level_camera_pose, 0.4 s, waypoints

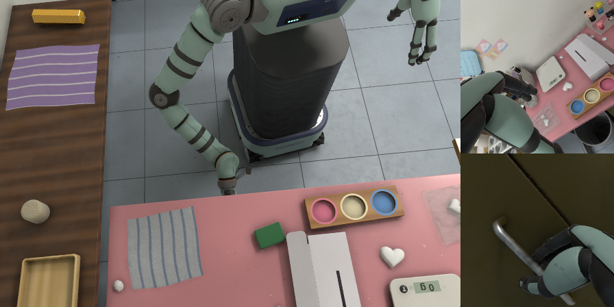R -36 1227 263, 4 91 -42, 8 -42 -90, 12, tips 13 27 105, 18 52 105, 4 51 106. L 286 538 436, 0 100 0, -25 0 97, 81, tips 13 10 103, 18 -89 104, 3 -90 105. Base. Camera 1364, -4 93 38, 100 4 0
R491807316504591458508458410012t500500500i500500500m500500500 L571634359500600500475500597081t500500500i500500500m500500500 B500500500

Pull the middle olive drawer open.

R490807324504591458508458410000t500508500i500498500m500496500 L572635359
